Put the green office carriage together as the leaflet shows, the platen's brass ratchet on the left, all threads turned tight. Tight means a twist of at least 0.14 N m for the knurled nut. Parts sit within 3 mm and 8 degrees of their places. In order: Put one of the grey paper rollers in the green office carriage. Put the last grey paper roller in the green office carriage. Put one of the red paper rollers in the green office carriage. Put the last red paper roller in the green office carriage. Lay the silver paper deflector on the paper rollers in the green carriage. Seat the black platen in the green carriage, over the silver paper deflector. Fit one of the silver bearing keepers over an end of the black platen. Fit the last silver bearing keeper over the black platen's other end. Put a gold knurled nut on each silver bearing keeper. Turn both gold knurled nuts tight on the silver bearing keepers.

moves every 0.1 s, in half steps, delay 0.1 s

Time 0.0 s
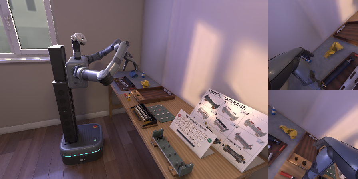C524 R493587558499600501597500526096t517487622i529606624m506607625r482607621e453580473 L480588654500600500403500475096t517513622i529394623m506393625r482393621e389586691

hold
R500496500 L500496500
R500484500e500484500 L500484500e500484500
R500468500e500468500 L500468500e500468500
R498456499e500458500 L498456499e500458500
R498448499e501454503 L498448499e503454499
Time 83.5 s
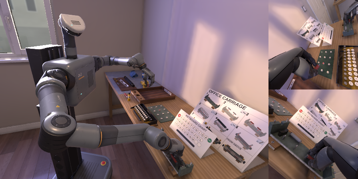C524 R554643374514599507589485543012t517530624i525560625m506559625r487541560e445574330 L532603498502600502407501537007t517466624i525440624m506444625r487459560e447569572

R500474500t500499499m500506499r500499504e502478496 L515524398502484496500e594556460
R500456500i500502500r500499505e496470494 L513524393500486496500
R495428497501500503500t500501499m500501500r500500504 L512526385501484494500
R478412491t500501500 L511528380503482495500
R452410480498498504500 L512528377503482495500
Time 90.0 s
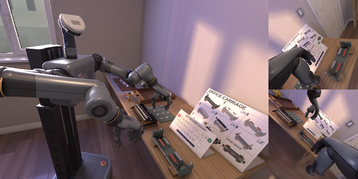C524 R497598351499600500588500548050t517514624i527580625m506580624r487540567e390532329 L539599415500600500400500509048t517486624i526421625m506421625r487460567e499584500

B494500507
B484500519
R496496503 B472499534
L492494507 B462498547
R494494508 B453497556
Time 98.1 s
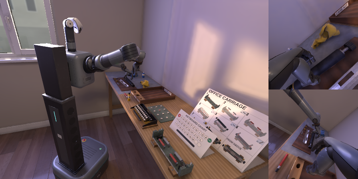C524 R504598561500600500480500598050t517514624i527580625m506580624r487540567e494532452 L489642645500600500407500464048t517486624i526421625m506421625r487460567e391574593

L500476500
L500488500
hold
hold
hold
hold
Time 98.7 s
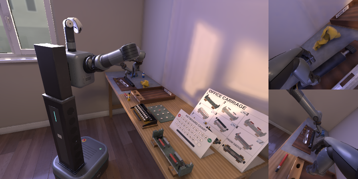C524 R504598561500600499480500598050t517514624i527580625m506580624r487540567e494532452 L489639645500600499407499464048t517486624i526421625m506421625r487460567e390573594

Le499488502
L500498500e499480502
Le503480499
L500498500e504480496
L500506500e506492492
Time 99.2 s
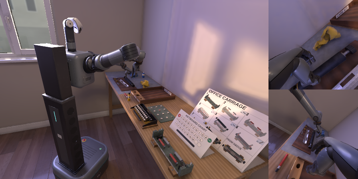C524 R504598561500600499480500598050t517514624i527580625m506580624r487540567e494532452 L489639645499600499407499464048t517486624i526421625m506421625r487460567e391569594

L500518500e509510487
L501532498
L504538497
L499534497e530536453
L494528495e520526470
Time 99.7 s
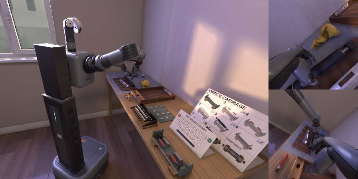C524 R504598561500600499480501598050t517514624i527580625m506580624r487540567e494532452 L489647645500600499407500464048t517486624i526421625m506421625r487460567e397575586

L494516499e509512482
L496506498500498500500e508504493
Le503500499
L501500498t500497500i500501500m500501500
Lt500492500i499507500m500507500
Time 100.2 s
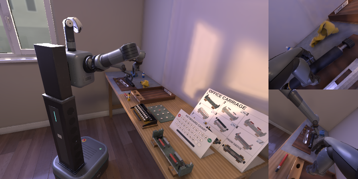C524 R504598561500600499480500598050t517514624i527580625m506580624r487540567e494531453 L489649644500600499407499463048t517485624i526421625m506421625r487460567e398577584

Lt500487500i499512500m500512500
Lt500488500i499512500m500509500
Lt500498499i500501499m500501499
Lt501491497i500504498m500504497r500500498
Lt502480494i499509497m500509496r500500497
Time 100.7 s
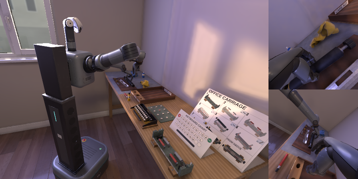C524 R505598561500600499480500598050t517514624i527580625m506580624r487540567e494531453 L489649644500600499407500464034t517476623i526426624m506426625r487460566e398577584

Lt503477493i499513497m500512496
Lt503476493i499516497m500515496r500500497
Lr500500497
hold
Lr500500497
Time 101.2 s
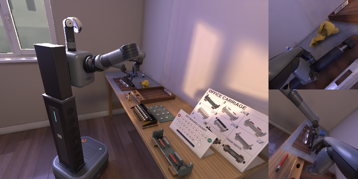C524 R505598561500600499480500598050t517514624i527580625m506580624r487540567e494531453 L489648644500600499407500464030t517474623i526427625m506427624r487460561e398577584

Lt503476492
L497500501
L501488503r500499497e475496532
L499474502e454490557
L496454500e452478561
L492416498e445462562
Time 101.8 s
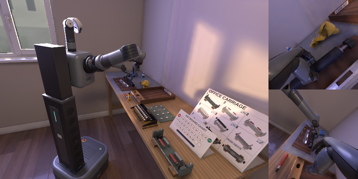C524 R505598561499600499480500598050t517514624i527580625m506580624r487540567e494532453 L489646645499600499407499463030t516475623i526428625m506428625r487459557e390575593

R497500501500502500500 L482394496500502500500r500498499e440446562
R491504513500508500500 L458398490500506500500e419442564
R484510528500514500500 L432414484500510500500e393448563
R473520554501526498500 L406432482500512500500
R463530578499538497500 L388446478498514499500
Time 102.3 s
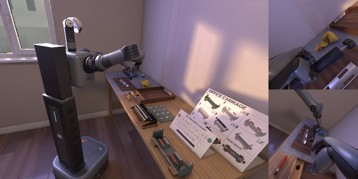C524 R503600566499600499488501599050t517514624i527580625m506580624r487540567e498534457 L477622642499600500405499468030t516475623i526428625m506428625r486457556e365561610

R453534595501544498500 L380456476498514499500e368468528
R451538603503548499500 L380460476497516501500e371468512
R451540607504552497500 L381458474499516502500e376468498
R451540607504552497500 L381460474499516502500e384468487
R452536606504552497500e508586649 L381458474497516501500
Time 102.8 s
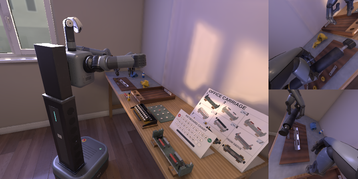C524 R490610593499600499532502595050t517514624i527580625m506580624r487540567e512557487 L445611635500600501402500481030t516475623i526428625m506428625r486457556e330553613

R449538606503552499500e486572654 L378456475498516499500
R447538606502552496500e465564650 L385458476500516500500
R450540605502552496500e445552651 L394460476499514502500
R453542604502550496500 L419468482497510501500
R455546598501548498500 L449478490498508499500
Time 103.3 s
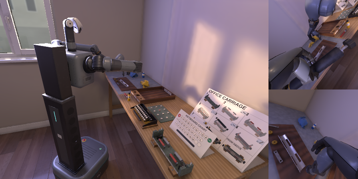C524 R477621622499600499573501569050t517514624i527580625m506580624r487540567e501573527 L414601629500600501400500494030t516475623i526428625m506428624r486457556e304546601

R463562578501538498500 L475486496
R474578552501526498500
R489570526503514499500e458528530
R499552506e482516509
R502526496
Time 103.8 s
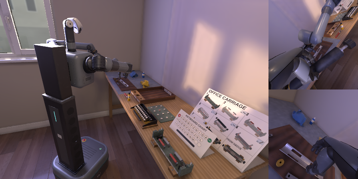C524 R470638638500600500588501547050t517514624i527580625m506580624r487540567e486581542 L409600628500600500400500497030t516475623i526428625m506428625r486457556e301544599

hold
hold
hold
hold
hold
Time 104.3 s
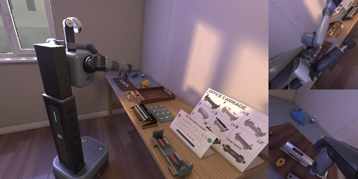C524 R470640638500600500588500547050t517514624i527580625m506580624r487540567e486582542 L409600628500600500400500497030t516475623i526428625m506428625r486457556e301544599

L499496497502500501500
hold
hold
hold
hold
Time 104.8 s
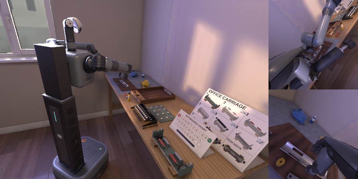C524 R470640638500600500588500547050t517514624i527580625m506580624r487540567e486582542 L409600628499600500400499497030t516475623i526428625m506428625r486457556e301544599

R501500498
R501504498
R501510498
R499512497
R499510497
R501510498499500502500
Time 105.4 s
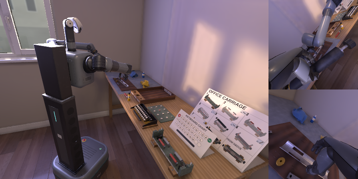C524 R470642637500600500588500547050t517514624i527580625m506580624r487540567e485583542 L409600628499600500400499497030t516475623i526428625m506428625r486457556e301544599

R501510498
R498510499
R498510499
R500510500
R501510498
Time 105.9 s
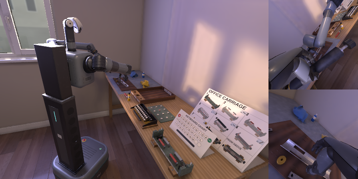C524 R470645637499600499588501547050t517514624i527580625m506580624r487540567e485584542 L409600628499600500400499497030t516475623i526428625m506428625r486457556e301544599

R501510498
R501510498
R500510500
R498510499
R498510499
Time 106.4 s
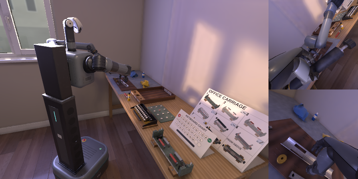C524 R470649637499600500588501547050t517514624i527580625m506580624r487540567e484585542 L409600628499600500400499497030t516475623i526428625m506428625r486457556e301544599

R501510498
R501510498
R499510497
R498510499
R498512499
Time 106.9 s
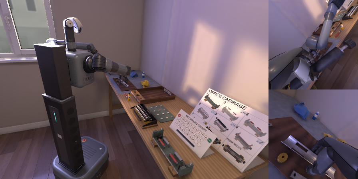C524 R470651637499600500588501547050t516514624i527580625m506580624r487540567e483587542 L409600628499600500400499497030t516475623i526428625m506428625r486457556e301544599

R499498497
R501498498
R502500501
hold
hold
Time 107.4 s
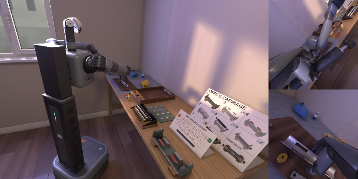C524 R470651637499600500588501547049t516514624i527579625m506580624r487540567e483587542 L409600628499600500400499497030t516475623i526428625m506428625r486457556e301544599

hold
Rt500506500i500495500m500495500
Rm500490500
Rm500495500
Rt500504500i499495500m500496500
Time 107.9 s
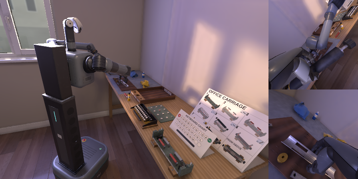C524 R470651637499600500588501547039t516519624i526576625m506573624r487540567e483587542 L409600628499600500400499497030t516475623i526428625m506428625r486457556e301544599

Rt500504500i499495500m500497500
Ri499495500
Rt500501500i500499500m500499500
Rt501503499r500500498
Rt501505499i500498499m500498499r500500497
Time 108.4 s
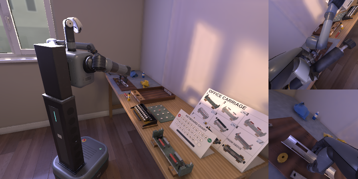C524 R470651637499600500588501547036t517520624i526572625m506572625r487540566e483587542 L409600628499600500400499497030t516475623i526428625m506428625r486457556e301544599

Rm500497499
Rt500504500r500500497
hold
hold
R498498499
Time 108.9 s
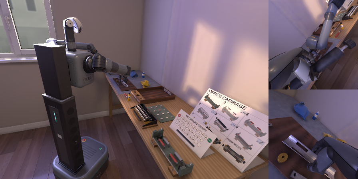C524 R470651637499600500588501547034t517521624i526572624m506572624r487540562e483587542 L409600628499600500400499497030t516475623i526428625m506428625r486457556e301544599

hold
R500496500
R501492498
R501476498
R500454500
R501422498
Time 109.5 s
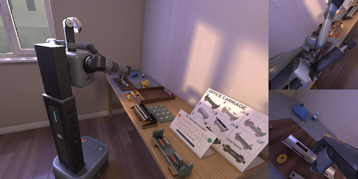C524 R470647637499600500588501547034t517521624i526572624m506572624r487540562e484586542 L409600628499600500400499497030t516475623i526428625m506428625r486457556e301544599

R502396492498498499500e523456498
R504382478500490500500e539446484
R511382461500480500500
R521394436498468499500
R526404417498458499500
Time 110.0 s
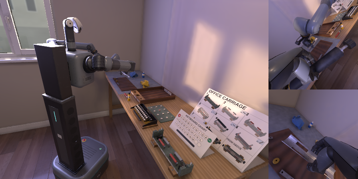C524 R472616629500600500580500560034t517521624i526572624m506572624r487540562e497573533 L409600628500600500400500497030t516475623i526428625m506428625r486457556e301544599

R527416411500454500500
R524424416500456500500e554454395
R518442433498466499500
R511464456498478499500
R505482480497488501500
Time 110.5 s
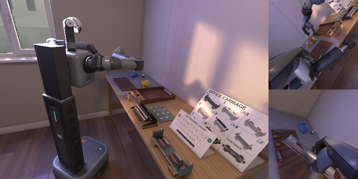C524 R478599610501600501555499583034t517521624i526572624m506572624r487540562e509563509 L409600628500600500400500497030t516475623i526428625m506428625r486457556e301544599

hold
Rt499504499i500499500r500501499
hold
R499498497
hold
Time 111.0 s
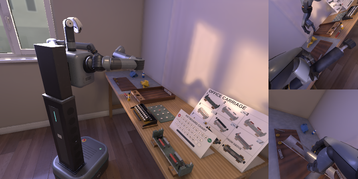C524 R478598609500600499554500584034t516521624i526572624m506572624r487541561e510562508 L409600628499600500400499497030t516475623i526428625m506428625r486457556e301544599

hold
hold
B498500497
B494500490
B487500478
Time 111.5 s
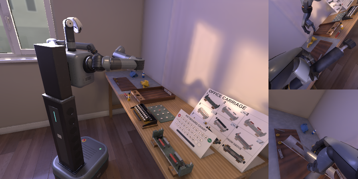C524 R479598608500600499554500584034t516521623i526572624m506572624r487541561e509562506 L410600628499600500400499498030t516475623i526428625m506428624r486457556e302544599

B481501466
R500496491 L502492492 B474501455
B469502447
R501498494 B464502440
B460502435
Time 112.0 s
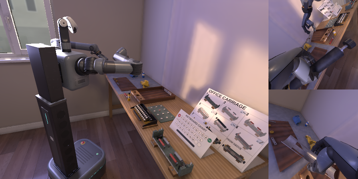C524 R490598575500600499569500573034t516521623i526572624m506572624r487541561e501562470 L425600607499600500401499516030t516475623i526428625m506428625r486457556e314544599

B457503431
L497494496 B455503425
R497496496501502498500 B453503422
B453503424
L498496499 B455503425
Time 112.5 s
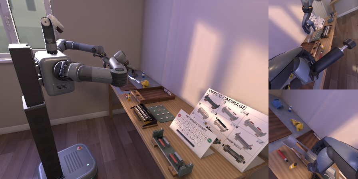C524 R493598520501600500587500550034t516521623i526572624m506572624r487541561e474562417 L440600569500600501410499543030t516475623i526428625m506428625r486457556e331544593

B456503427
R499500502 B459503433
B463503439
Rt501504499 L497496501 B468502448
B473502459
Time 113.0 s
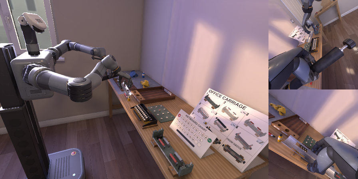C524 R483598473501600500596499526034t516521623i526572624m506572624r487541561e439562377 L444600533500600501424499565030t516475623i526428625m506428625r486457556e345544585

R499500506 B479501468
B485501476
L500498504 B492501487
R503500504 L500498504 B500501493
B510501488
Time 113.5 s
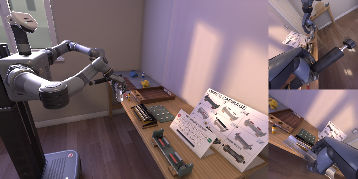C524 R477598460501600499598499519034t517521623i526572624m506572624r487541561e426562368 L443600523500600501429499570030t516475623i526428625m506428624r486457556e348544581

R504502502499498502500 B522500473
L505498498 B533499456
R510504494 Lt503475491m500512496 B543498443
R506504492502502501500 L509498491 B551497435
R503502495 B557496429
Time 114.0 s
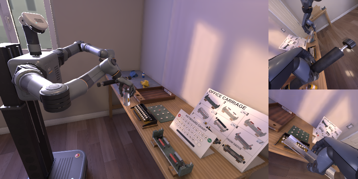C524 R496598441500600499600500504034t517521623i526572624m506572624r487541561e431562358 L472600509500600501440500580030t517475623i526428625m506428625r486457556e386544581

B561496425
B562495424
B561495425
B559495429
B555496437
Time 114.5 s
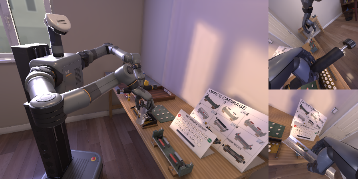C524 R520598400500600499597500476034t517521623i526572624m506572624r487541561e434562338 L516600472500600501465499594030t517475623i526428625m506428625r486457556e453544565

B547497447
B538497458
R494494504 B527498470
R493492505 L491492504 B515499485
L492492507
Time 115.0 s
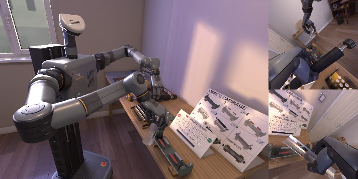C524 R528599376499600500592501462034t517521623i526572624m506572624r487541561e433562328 L534600447500600501479499598030t516475623i526428625m506428625r486457556e485544549

R494494508
hold
L498496499
hold
hold
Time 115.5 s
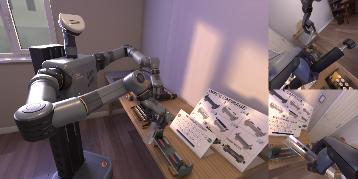C524 R528598377500600499593500462034t517521623i526572624m506572624r487541561e435562328 L534600449500600501479499598030t516475623i526428625m506428625r486457556e486544549

hold
hold
hold
hold
R510512503500490500500
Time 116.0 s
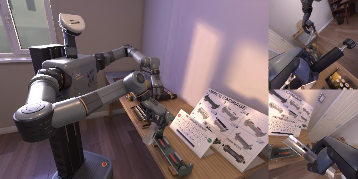C524 R528598377500600499592500462034t517521623i526572624m506572624r487541561e434562328 L534600449500600501479499598030t516475623i526428625m506428625r486457556e486544549

R524528510500478500500
R543548517500464500500
R559564521500450500500
R568576525500440500500
R572582527502438501500
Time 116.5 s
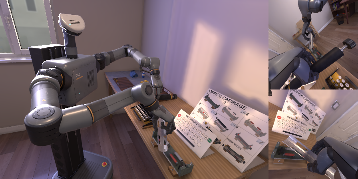C524 R541612381499600499600501499034t517521623i526572624m506572624r487541561e440569331 L534600448500600501479499598030t516475623i526428625m506428625r486457556e486544549

R568582525501442498500
R559578521501448498500
R536560513501468498500
R514542507501486498500
R502520501
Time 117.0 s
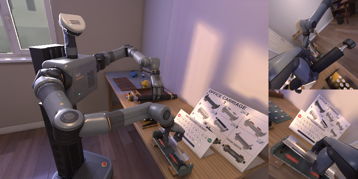C524 R554631386499600500593501536034t517521623i526572624m506572624r487541561e449577340 L534600449500600501479499598030t516475623i526428625m506428625r486457556e486544549

R498506499
hold
hold
hold
R497500501
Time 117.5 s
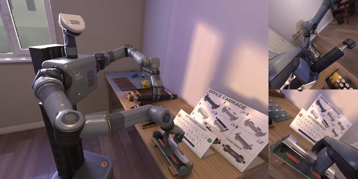C524 R554632386500600500593500536034t517521623i526572624m506572624r487541561e449577340 L534600448500600501479499598030t516475623i526428625m506428625r486457556e486544549

R497504501500498500500
R497508501e500498500
R497510501499498502500e502496501
R497510501499498502500
R497510501
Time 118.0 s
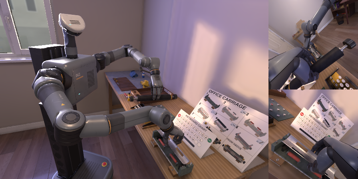C524 R554635386499600500592501538034t517521623i526572624m506572624r487541561e450577340 L534600448500600501479499598030t516475623i526428625m506428625r486457556e486544549

R498510499
R498508499
R498508499
R498510499
R497510501500498500500
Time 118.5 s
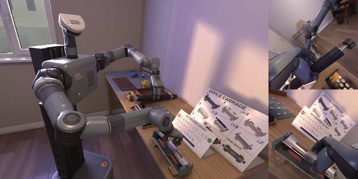C524 R554638386499600500592501538034t517521623i526572624m506572624r487541561e450579340 L534600448500600501479499598030t516475623i526428625m506428625r486457556e486544549

R497510501
R500510500
R500510500
R497510501
R497510501
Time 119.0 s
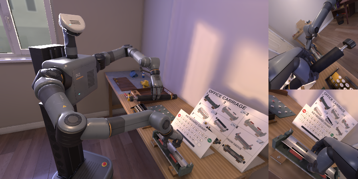C524 R554641386499600500592501539034t517521623i526572624m506572624r487541561e450580341 L534600448500600501479499598030t516475623i526428625m506428625r486457556e486544549

R497508501
R498504499
R500502500
R500500500
hold
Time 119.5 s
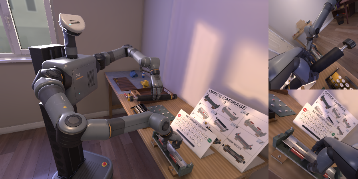C524 R553643386499600500592501539033t517522623i526572624m506571624r487541561e450581341 L534600448500600501479499598030t516475623i526428625m506428625r486457556e486544549

Rt499502500m500497499
hold
hold
Rt500502500m500499500
R498496499t500501500i500501500m500500501
Rt501500500m500501500
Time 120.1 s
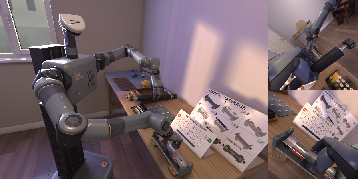C524 R553642386499600500592501539033t516521623i526572624m506571624r487541561e450581341 L534600448500600501479499598030t516475623i526428625m506428625r486457556e486544549

Rt500499500i500502500m500502500
R497496501t500498500i500503500m500502499
R497492501t500497500i500503500m500503500
R498478499t500495500i500505500m500505500r500500502
R498458499m500506500r500499503 L499496497500498500500
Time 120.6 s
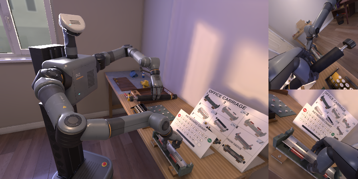C524 R553641386499600500592501539039t516519623i526575624m506575624r487541561e449580341 L534600448500600501479499598030t516475623i526428625m506428625r486457556e486544549

R490428497m500504500r500499504 L502500487500492500500
R476406490502498501500r500499503e483450471 L505506476500480500500
R447410476502490501500t501499500r500500502e455448455 L511514456500466500500
R416424463500486500500 L516522436501452498500
R398442454500484500500r500500501 L519524422501444498500
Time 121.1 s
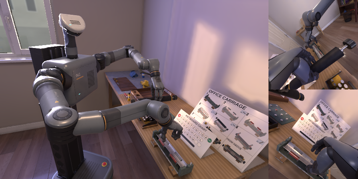C524 R545620383499600500590501543047t517515623i526579624m506579624r487540566e440569331 L536603442499600501460499592030t516475623i526428625m506428625r486457556e492547543

R390452447502482501500 L518526415499438497500
R389458449502480501500 L520528414499436497500
R390458452501480503500 L522530415499436497500
R390458452501482503500 L523526418499436497500
R390458452501482503500 L522526419499436497500
